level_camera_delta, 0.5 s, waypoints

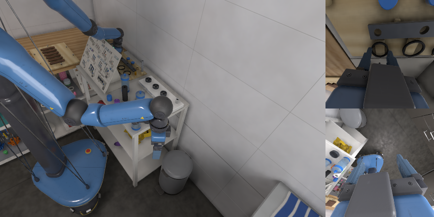R 42 661 425, 0 100 0, 4 0 -100, 94. L -297 888 1367, -17 98 -7, 41 1 -91, 45. Base. Camera 931, 8 72 69, 99 -11 0

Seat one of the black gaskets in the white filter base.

R500500500 L512466510506475489467 B500500500
